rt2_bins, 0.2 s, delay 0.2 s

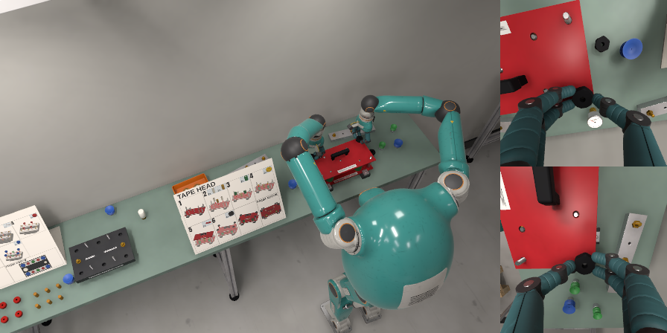R 493 -153 978, 0 1 -100, 100 5 0, 23, tips 0 -20 144, 12 19 145, -12 20 146. L 493 93 978, 1 1 -100, 22 98 1, 23, tips 0 20 145, 12 -20 146, -12 -19 146. Base. Camera -490 720 2639, 52 -18 -83, -38 -93 -4

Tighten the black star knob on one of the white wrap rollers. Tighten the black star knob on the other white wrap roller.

0 128 128 128 127 130 40 240 128 128 128 128 128 128 128 128 128 129 128 128 129 128 40 239 128 128 128 128 128 128 128 128 128 128 128 128
